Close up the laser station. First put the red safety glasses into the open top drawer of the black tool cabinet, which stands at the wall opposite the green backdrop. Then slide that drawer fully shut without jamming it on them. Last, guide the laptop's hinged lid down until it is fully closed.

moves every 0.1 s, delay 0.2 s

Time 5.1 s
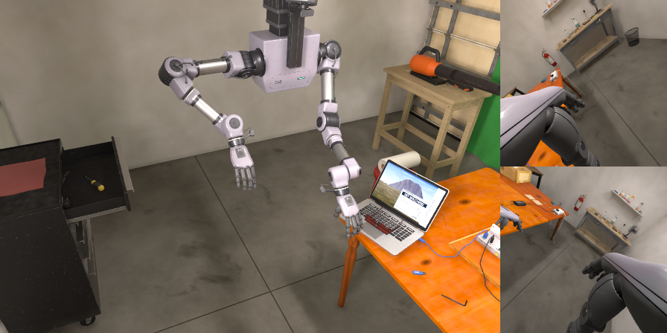C534 R495723558500600500539500408096t515488623i526605624m505606625r484606622l460602603e422631612 L598780551500600500461500592096t515512623i526395624m505394625r484394622l460398603e591710653

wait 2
Lr501511501l500502501
Lr504542494l505524507
Lr505563467l511553495
Lr503549447l512560467
Lr501521458l507537454
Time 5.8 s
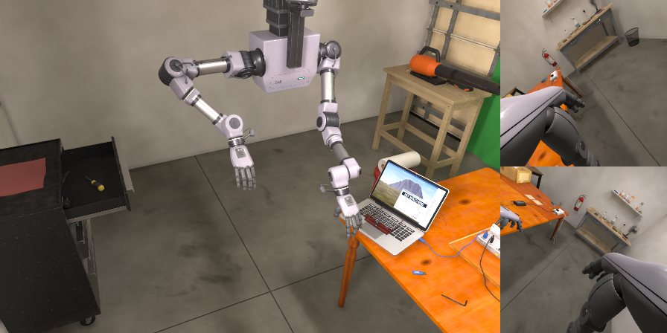C534 R495723558500600500539500408096t515488623i526605624m505606625r484606622l460602603e422631612 L598780551500600500461500592096t515512623i526395624m505394625r487425620l464414609e591710653

Lr500503480l501509467
Lr500501493l499498485
Lr500500495l500499494
Ll500500496 B500497500
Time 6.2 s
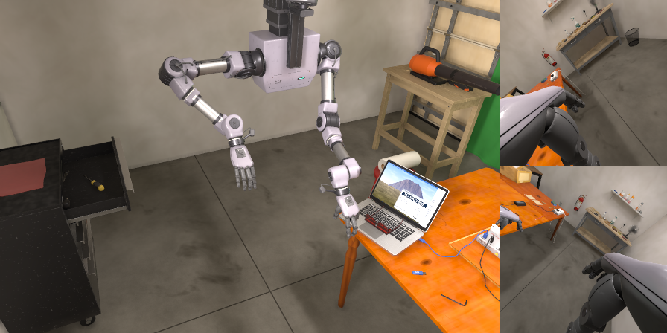C534 R495723558500600500539500408096t515488623i526605624m505606625r484606622l460602603e422631612 L598780551500600500461500592096t515512623i526395624m505394625r489460570l473463564e591710653

B500491500
B500488500
B500491500
B500493500
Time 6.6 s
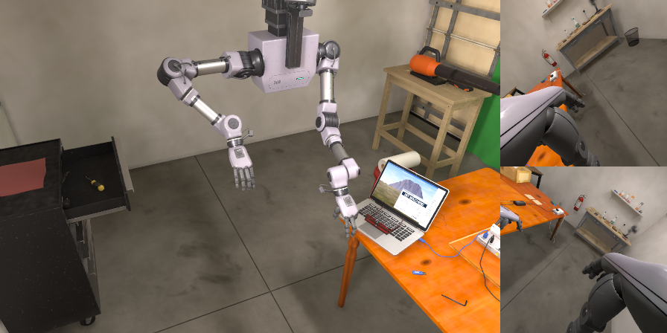C534 R493723557500600500539500408096t515488623i526605624m505606625r484606622l460602603e420631612 L596780550500600500461500592096t515512623i526395624m505394625r489460566l473462559e590710653

B500490500
B500488500
B500492500
B500492500
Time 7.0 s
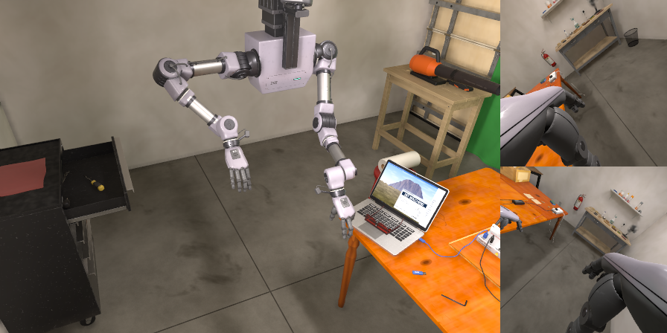C534 R489723555500600500539500408096t515488623i526605624m505606625r484606622l460602603e417631610 L592780549500600500461500592096t515512623i526395624m505394625r489460566l473462559e586710651

B500489500
B500490500
B500493500
B500491500
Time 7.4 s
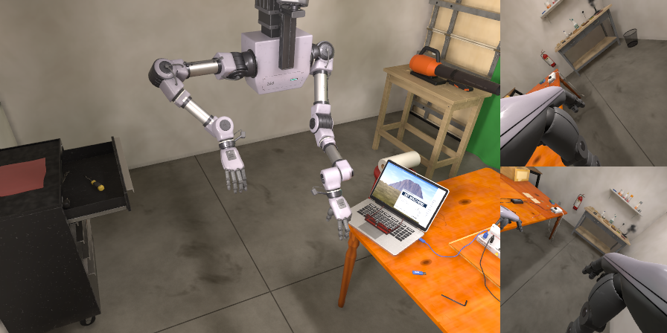C534 R485722554500600500539500408096t515488623i526605624m505606625r484606622l460602603e413631608 L588780547500600500461500592096t515512623i526395624m505394625r489460566l473462559e582710649

B500488500
B500491500
hold
hold
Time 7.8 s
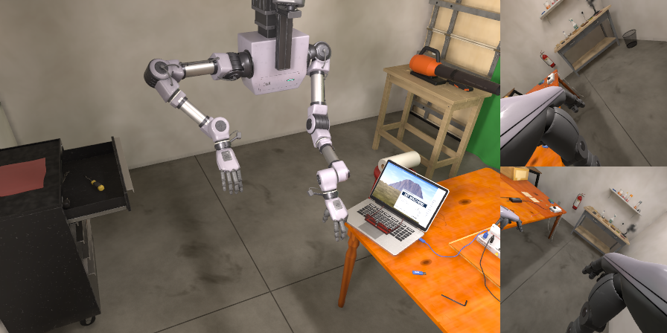C534 R481722552500600500539500408096t515488623i526605624m505606625r484606622l460602603e409631607 L584780545500600500461500592096t515512623i526395624m505394625r489460566l473462559e578710648

hold
hold
hold
hold
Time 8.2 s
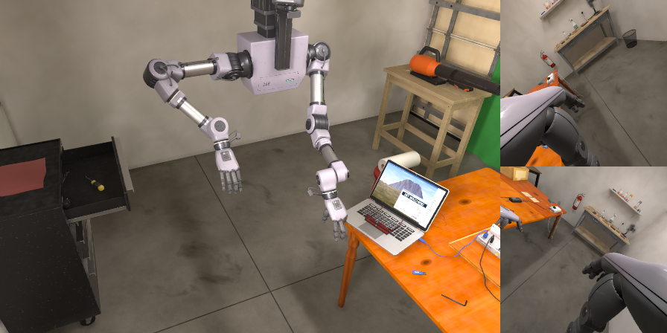C534 R481723552500600500539500408096t515488623i526605624m505606625r484606622l460602603e408631606 L584780545500600500461500592096t515512623i526395624m505394625r489460566l473462559e577710647

hold
L501500499499499500500
L502500498497497501500
L503500496495496501500
L503500495494494502500
L504499494492493503500
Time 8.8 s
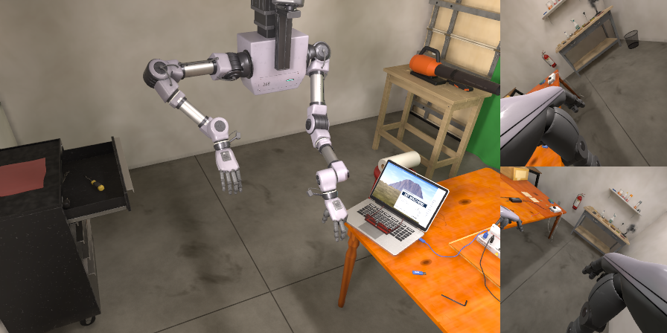C534 R481723552500600500539500408096t515488623i526605624m505606625r484606622l460602603e408631606 L585780545499600498459502591096t515512623i526395624m505394625r489460566l473462559e578710648

L505498493490492504500
L505498492488491504500
L505497491486490505500
L505495491485490507500
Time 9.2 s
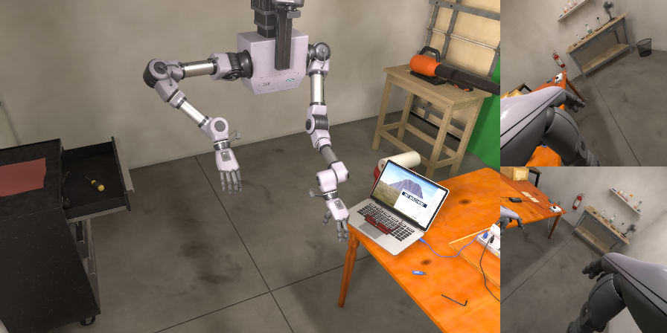C534 R481723552500600500539500408096t515488623i526605624m505606625r484606622l460602603e408631606 L586780542496599486450510586096t515512623i526395624m505394625r489460566l473462559e578711649

L505494491483490508500
L504492491481490510500
L502491492480492511500
L502488493479493511500
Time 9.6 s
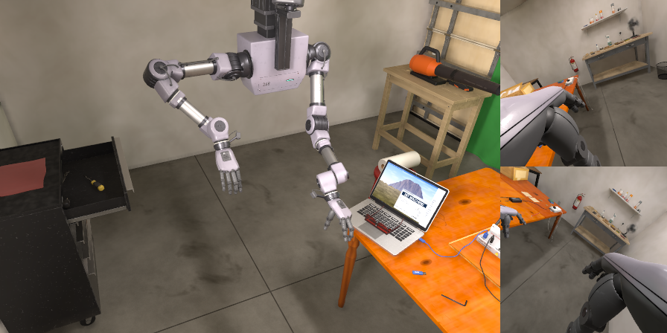C534 R481723552500600500539500408096t515488623i526605624m505606625r484606622l460602603e408631606 L588777537490593463436522574096t515512623i526395624m505394625r489460566l473462559e578712651

L502486494478494512500
L501483495478497513500
L501480496478501512500
L500476497478504509500e502504507
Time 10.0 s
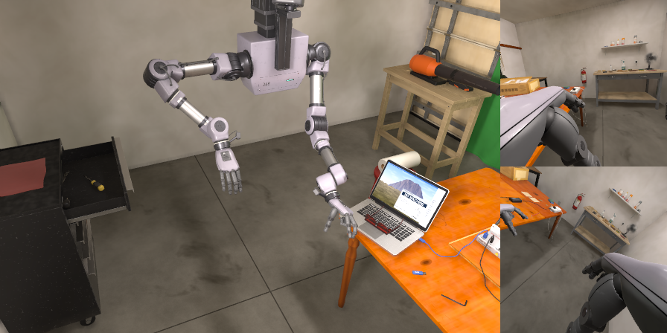C534 R481723552500600500539500408096t515488623i526605624m505606625r484606622l460602603e408631606 L589771532481574436424531557096t515512623i526395624m505394625r489460566l473462559e578715654

L498475499479508506500e501503506
L495476501482513503500e502503505
L494479504487517502500e503502504
L491485507492519502500
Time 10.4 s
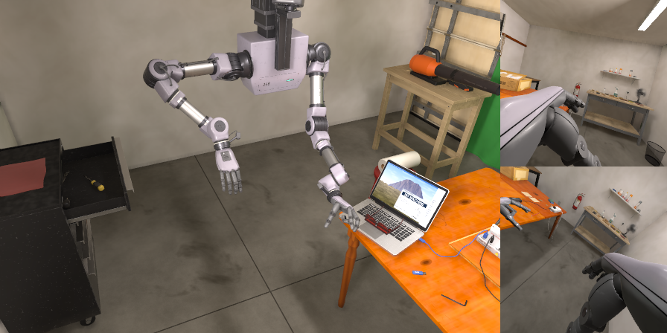C534 R481723552500600500539500408096t515488623i526605624m505606625r484606622l460602603e408632606 L588761530468547418423538551096t515512623i526395624m505394625r489460566l473462559e579717657

L490491511496521502500
L490499515502521502500
L492506518508521502500
L495512521514520502500
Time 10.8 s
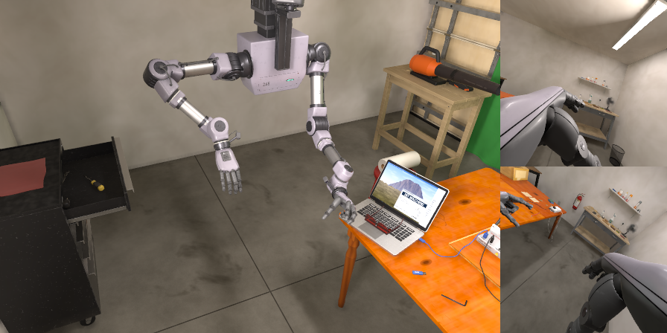C534 R481723552500600500539500408096t515488623i526605624m505606625r484606622l460602603e408631606 L583754534444535424438544565096t515512623i526395624m505394625r489460566l473462559e581717659

L502517525519517502500
L508521527524514501500
L514524530529510500500
L521523531531504498500
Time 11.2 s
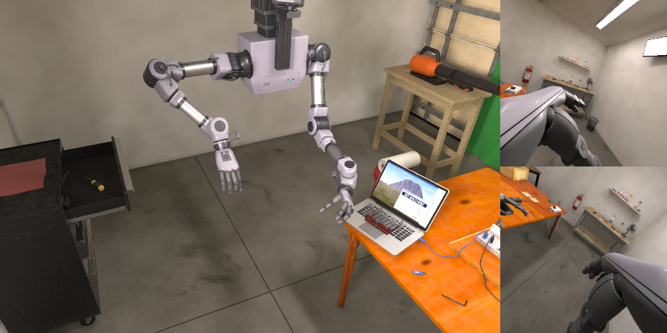C534 R481723552500600500539500408096t515488623i526605624m505606625r484606622l460602603e408631606 L580758544425544451459528587096t515512623i526395624m505394625r489460566l473462559e582718661

L528523533534498497500
L534521534535493495500
L539516534534488494500
L543511535532483492500
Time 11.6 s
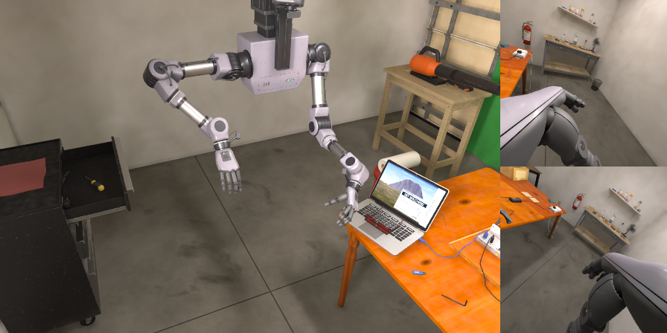C534 R481723552500600500539500408096t515488623i526605624m505606625r484606622l460602603e408631606 L589769559422560481466486593096t515512623i526395624m505394625r489460566l473462559e584719662

L545507536531479490500
L547501536529476488500
L545496534525474487500
L544491534522472486500
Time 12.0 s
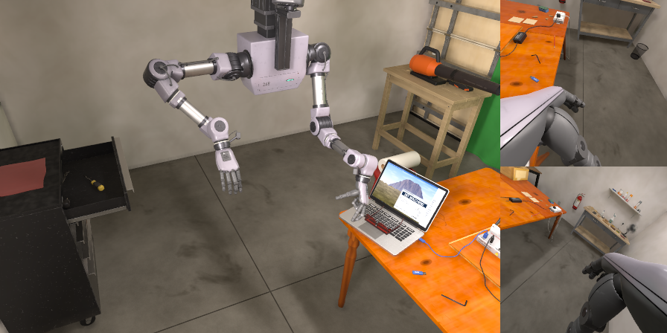C534 R481723552500600500539500408096t515488623i526605624m505606625r484606622l460602603e408631606 L608775575432573496443450565096t515512623i526395624m505394625r489460566l473462559e586720664

L541487533519472485500
L538484532516472484500
L535481531514472484500
L532480529511473484500
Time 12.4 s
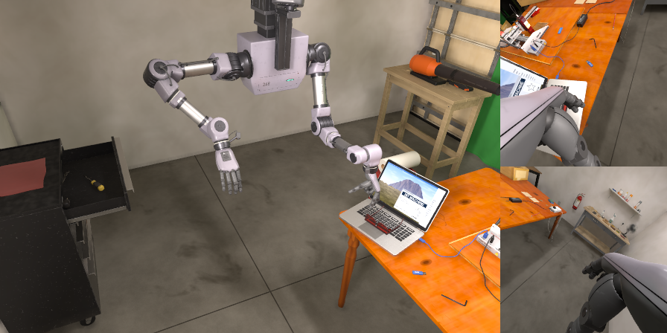C534 R481723552500600500539500408096t515488623i526605624m505606625r484606622l460602603e408631606 L627772590450586498415451518096t515512623i526395624m505394625r489460566l473462559e587720665

L527479526509476484500
L522479524507478484500
L518479521505480486500
L515482518504483488500
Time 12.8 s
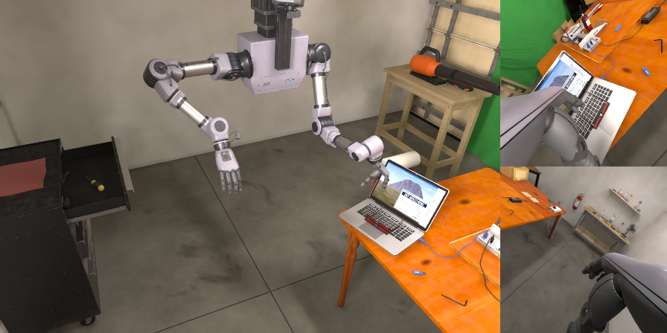C534 R481723552500600500539500408096t515488623i526605624m505606625r484606622l460602603e408631606 L642764603472596498407473474096t515512623i526395624m505394625r489460566l473462559e588721666

L513483516503485489500
L509486513502488491500
L506490509502491493500
L504493506502494495500
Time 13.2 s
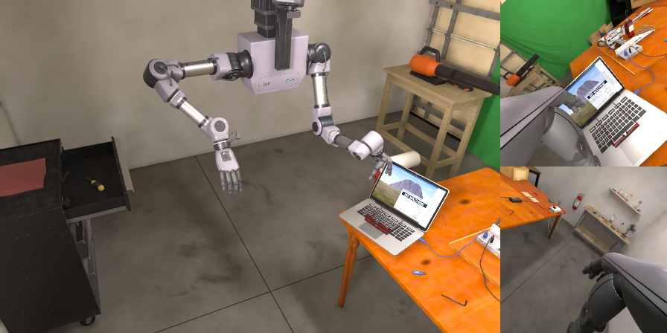C534 R481723552500600500539500408096t515488623i526605624m505606625r484606622l460602603e408631606 L649756611490599498414491450096t515512623i526395624m505394625r489460566l473462559e589721667

L502496503501497497500
L500499501500499499500
hold
hold
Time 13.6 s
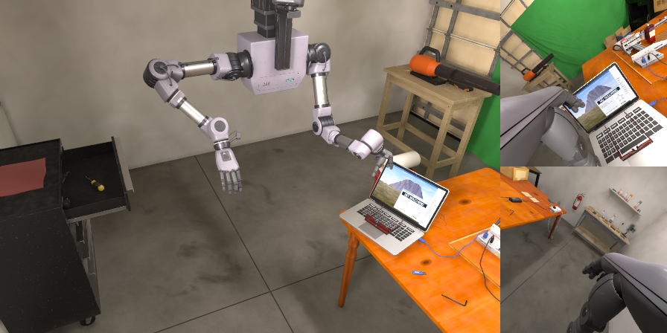C534 R481723552500600500539500408096t515488623i526605624m505606625r484606622l460602603e408631606 L652752615500600500420500440096t515512623i526395624m505394625r489460566l473462559e589721667

hold
L500512500t500498501i500502501m500502500
L500526500t500495501i499505501m500506500
L500538501t500492501i499509501m500509500
L500543500t500490501i499510500m500510500
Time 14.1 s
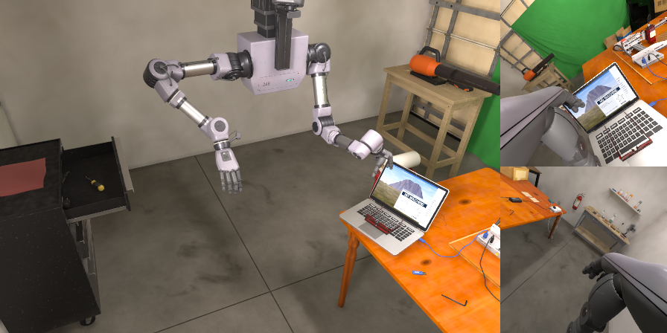C534 R481723552500600500539500408096t515488623i526605624m505606625r484606622l460602603e408631606 L652754614500600500420500440096t515512623i526395625m505394625r489460566l473462559e589721667

L500543500t500489500i499510500m500511500
L500535500t500489500i499509500m500511500
L500526500t500489500i499510500m500511500
L500518500t500489500i499510500m500511500
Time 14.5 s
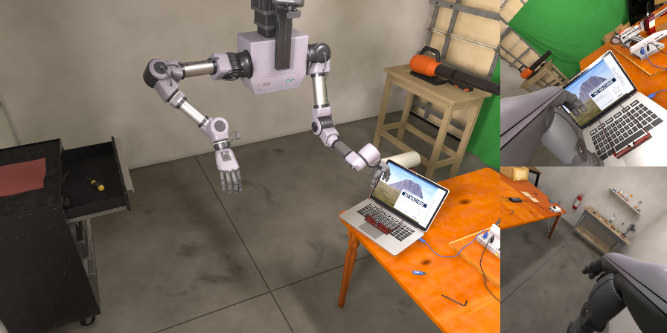C534 R481723552500600500539500408096t515488623i526605624m505606625r484606622l460602603e408631606 L652771614500600500420500440078t515500625i525408626m505406625r489460566l473462559e589722668

L500510500t500489500i499511500m500511500
Lt500496500i500502500m500502500
Lt501484498i499508499m500508498r500499498l500500498
Lt500501500i500503500m500502500r500499500l500501500
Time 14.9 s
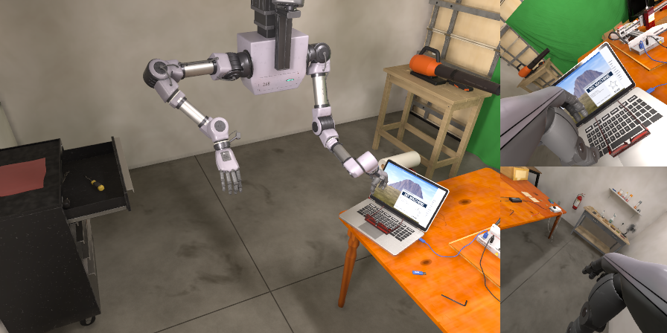C534 R481723552500600500539500408096t515488623i526605624m505606625r484606622l460602603e408631606 L652780614500600500420500440050t515486625i523420626m505421625r489460566l473462559e589721668

Lt499500500m500502500r500500501l500500501
R500502500 L500501500i500499500
R500507500e500507500 L500507500e500507500
R500514500e499516501 L500514500e500515500
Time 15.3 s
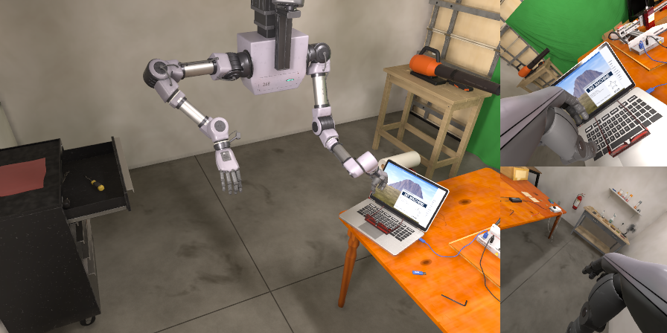C534 R481723552500600500539500408096t515488623i526605624m505606625r484606622l460602603e408631606 L652780614500600500420500440041t515481624i523425626m505425625r489459566l473463559e589721668

R500521500e500520500 L500521501e501521500
R500525500e503519496 L501525500e501521500
R500525500e504519496 L500526500e501521500
R500521500e502519498 L500521500e500520500
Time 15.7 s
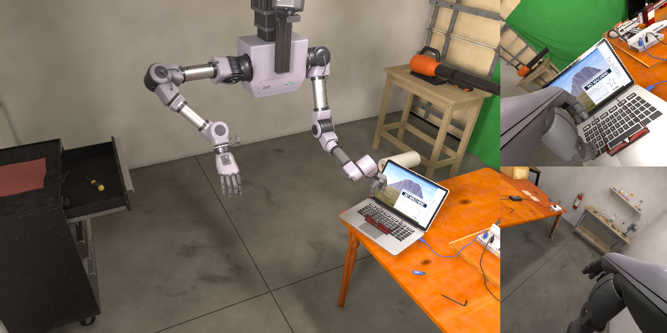C534 R481728552500600500539500408096t515488623i526605624m505606625r484606622l460602603e408636606 L652786615500600500420500440042t515482624i523425625m505425625r489460566l473462560e589727668

R500520500e500519500 L500519500e500520500
R500520500e500520500 L500519500e500520500
R501519500e499520501 L500519500e500521500
R501520500e500521500 L500520500e500521500
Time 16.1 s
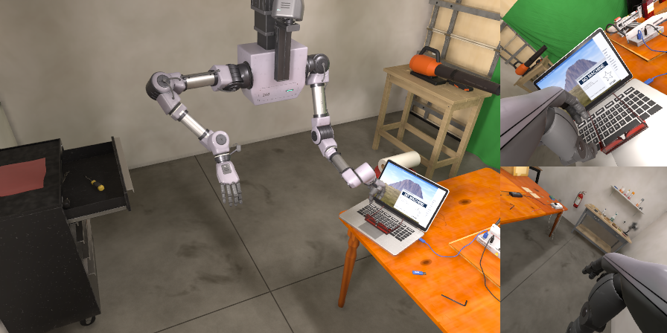C534 R481738552500600500539500408096t515488623i526605624m505606625r484606622l460602603e409645605 L652796615500600500420500440042t515482624i523425625m505425625r489460567l473462560e589735668

R500521500e500522501 L500521500e500522500
R500520500e499522501 L500520500e500521500
R500516500e496524504 L500517500e500522501
R500509500e496518505 L500509500e500516501
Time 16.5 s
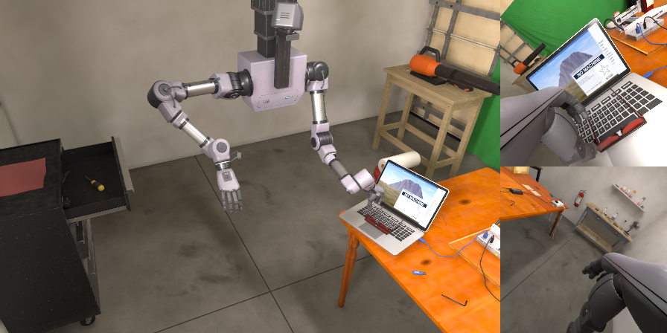C534 R481747552500600500539500408096t515488623i526605624m505606625r484606622l460602603e409654605 L652805615500600500420500440042t515482624i523425625m505425625r489460567l473462560e589744668

hold
hold
hold
hold
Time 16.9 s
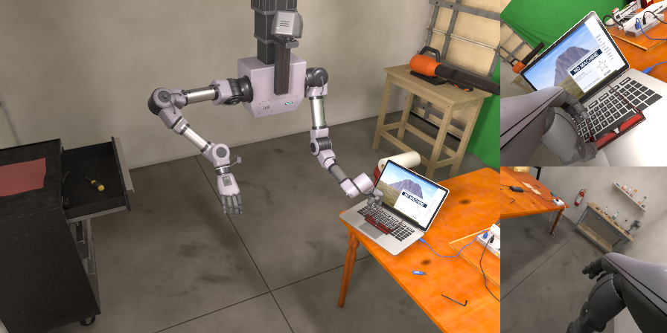C534 R481752552500600500539500408096t515488623i526605624m505606625r484606622l460602603e408661607 L652809615500600500420500440042t515482624i523425625m505425625r489460567l473462560e589751668

hold
L501511499500501500500t500497500i500503500m500502500
L502523498t500495500i500505500m500504500
L502528498500501500500t500495500m500504500
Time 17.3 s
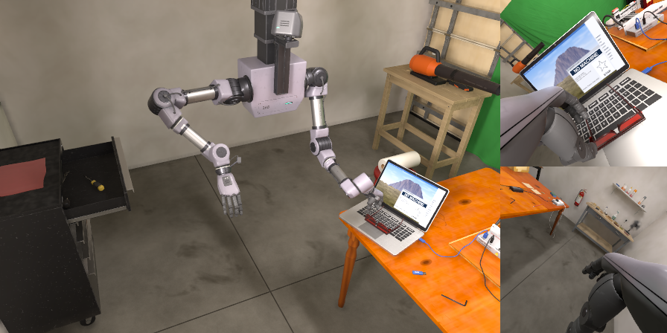C534 R481752552500600500539500408096t515488623i526605624m505606625r484606622l460602603e408661606 L652810614500600500420500440042t515482624i523425625m505425625r489460567l473462560e589751668

L501527498t500495500i500505500m500504500
L501523499t500496500i500505500m500504500
L500519500t500496500i500505500m500504500
L500513500t500496500i500505500m500504500
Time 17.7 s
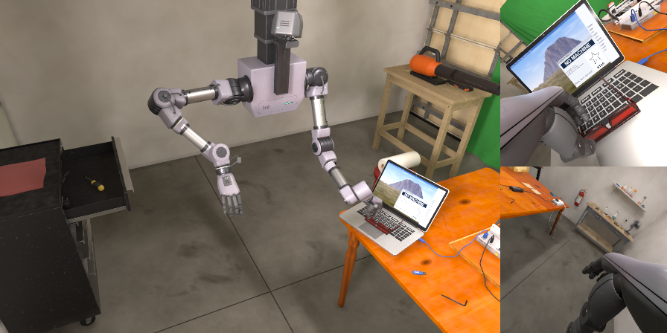C534 R481752552500600500539500408096t515488623i526605624m505606625r484606622l460602603e408661606 L653821614500600500419500441030t515476624i522431625m505430625r489460567l473462560e591749665

L500508500t500496500i500505500m500504500
L500504500t500496500i500505500m500504500
Lt500496500i500505500m500504500
Lt500496500i500505500m500504500
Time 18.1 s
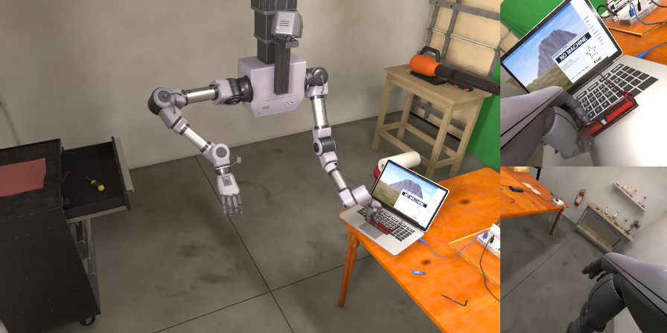C534 R481752552500600500539500408096t515488623i526605624m505606625r484606622l460602603e408661606 L653826614500600500419500441019t515471624i522437625m505435625r489460567l473462560e592748663

Lt500496500i500505500m500504500
Lt500495500i500505500m500504500
Lt500495500i499505500m500504500
Lt500495500i500505500m500504500
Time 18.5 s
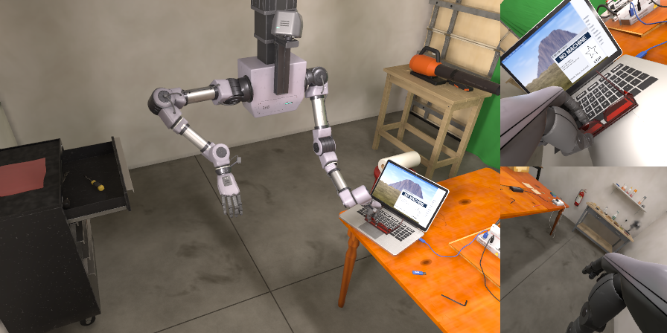C534 R481752552500600500539500408096t515488623i526605624m505606625r484606622l460602603e408661606 L653826614500600500419500441009t515466624i521443625m505440625r489460567l473462560e592748663

Lt500495500m500505500
Lt500500499i500501499m500505500
Lt500500499m500505500
Lt501494499i500504499m500500499r500500499
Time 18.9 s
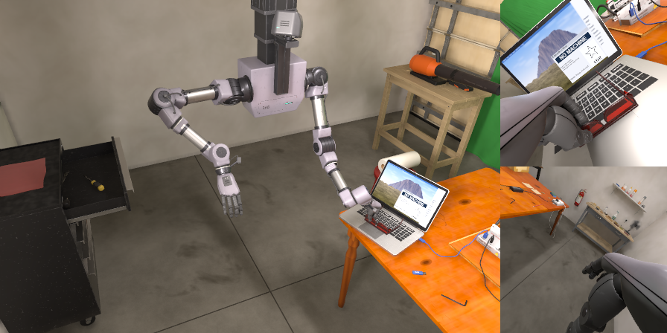C534 R481752552500600500539500408096t515488623i526605624m505606625r484606622l460602603e408661606 L653826614500600500419500441001t515462625i521447626m505445625r489460567l473462560e592748663

Lt501489498i499506499m500500499r500500498l500500498
L500499500t502485496i499508498m500502498r500500497
L500491500m500504498r500500497l500500497
L500480500500501500500i499509497m500505498r500500497
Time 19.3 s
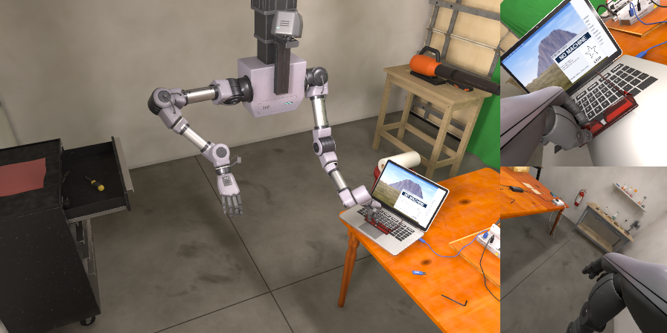C534 R481752552500600500539500408096t515488623i526605624m505606625r484606622l460602603e408661606 L653826614500600500419500441000t515461625i521447626m505446625r489460565l473462559e592748663

L500465500500506500500r500500497l500500498
L500451500500512500500r500500497l500500498
L501446500500520500500r500500497l500500498
L502444499501527500500
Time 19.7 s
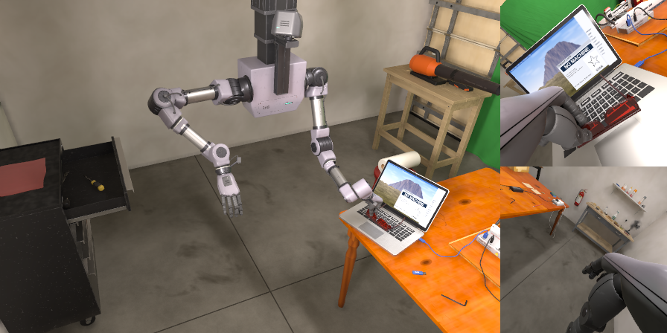C534 R481752552500600500539500408096t515488623i526605624m505606625r484606622l460602603e408661606 L653815613500600500416500446000t515461625i521448626m505446625r489460561l473462556e590750667

L504444498501530500500r500499497l500499498
L506444496500530500500
L509445494500530500500
L511447492500529500500r500499499l500499498
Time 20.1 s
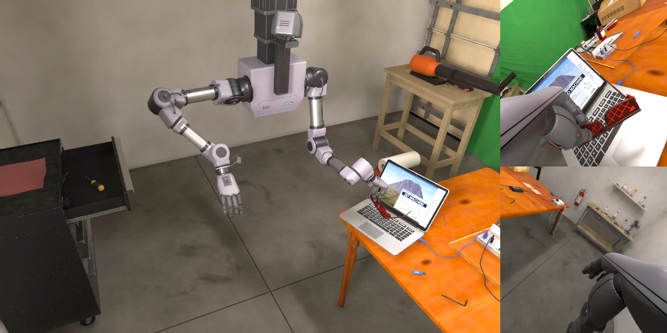C534 R481752552500600500539500408096t515488623i526605624m505606625r484606622l460602603e408661606 L654791613500600500402500482000t515461625i521448626m505447625r488459558l473462554e586754676

L512450492500528500500
L511455492500525500500
L509464493500521500500
L507473494500516500500
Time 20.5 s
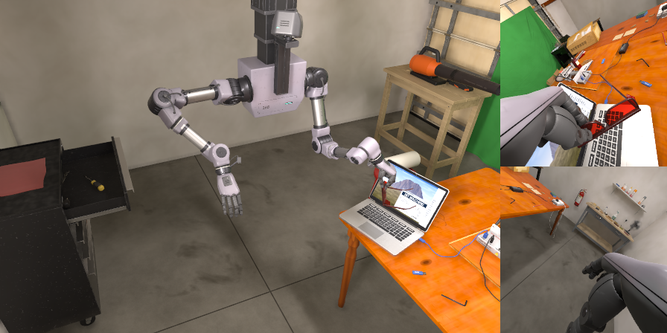C534 R481752552500600500539500408096t515488623i526605624m505606625r484606622l460602603e408661606 L658769610500600500403500524000t515461625i521448626m505447625r488458556l472461552e593754679

L504485497500509500500
L501495499
hold
hold
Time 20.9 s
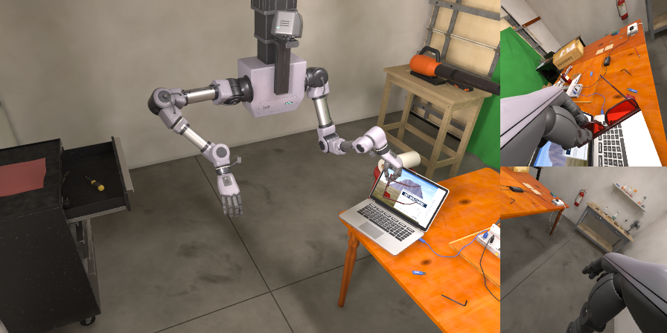C534 R481752552500600500539500408096t515488623i526605624m505606625r484606622l460602603e408661606 L661759608500600500410500543000t515461625i521448626m505447625r488458556l472460551e602752678

hold
B500499498
B500497493
B500494488
B500491483
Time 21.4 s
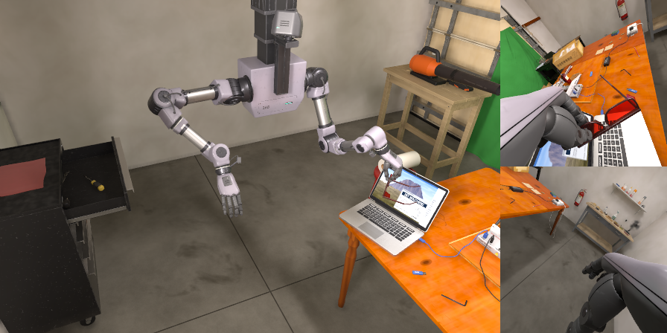C534 R481752552500600500539500408096t515488623i526605624m505606625r484606622l460602603e408661607 L661759608500600500409500542000t515461625i521448626m505447625r488458556l472460551e602752678

B501488478
B501486473
B500484469
B500481463
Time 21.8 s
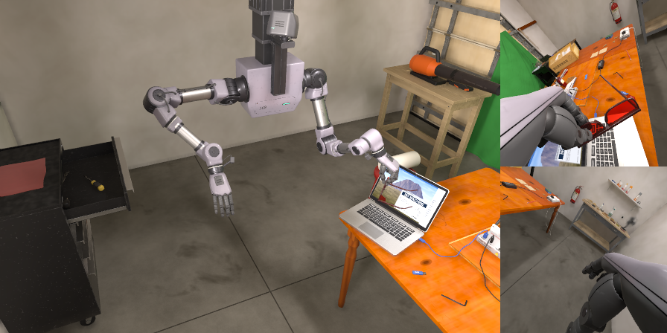C534 R471752553500600500534500406096t515488623i526605624m505606625r484606622l460602603e400661611 L653759599500600500412500547000t515461625i521448626m505447625r488458556l472460551e598752673

B500479458
L499500500 B500477455
B500475451
B500473447
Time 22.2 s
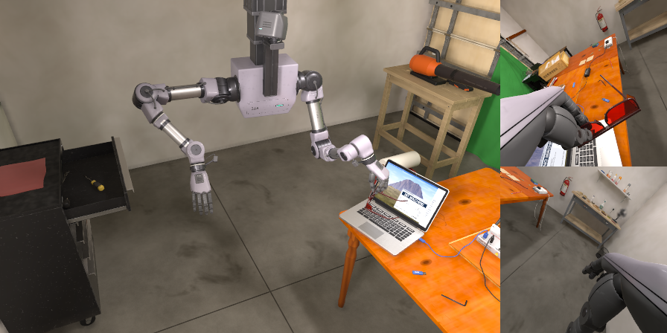C534 R449752556500600500524500403096t515488623i526605624m505606625r484606622l460602603e386661622 L636759583500600500417500556000t515461625i521448626m505447625r488458556l472460551e588752662

B500471443
B500469440
B499467437
B499465432
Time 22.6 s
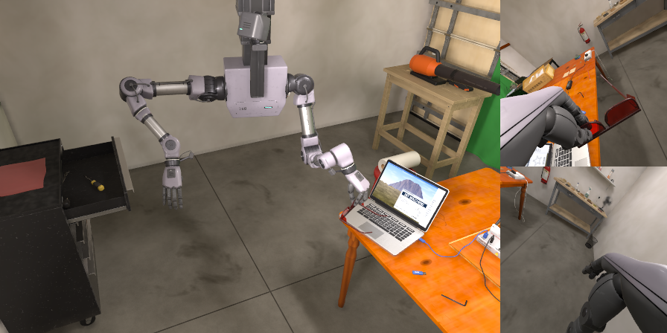C534 R418752566500600500508500400096t515488623i526605624m505606625r484606622l460602603e366661640 L607759562500600500427500568000t515461625i521448626m505447625r488458556l472460551e572752648

B499464430
B499463427
B499461423
B499459420
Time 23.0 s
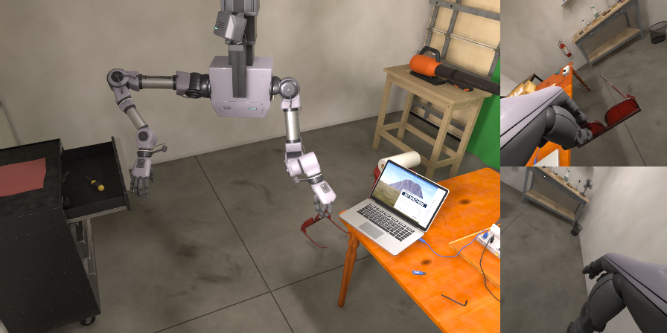C534 R382752584500600500488500401096t515488623i526605624m505606625r484606622l460602603e345661668 L566759544500600500442500582000t515461625i521448626m505447625r488458556l472460551e549752634

B499459420
B499458418
B499457416
B498456413
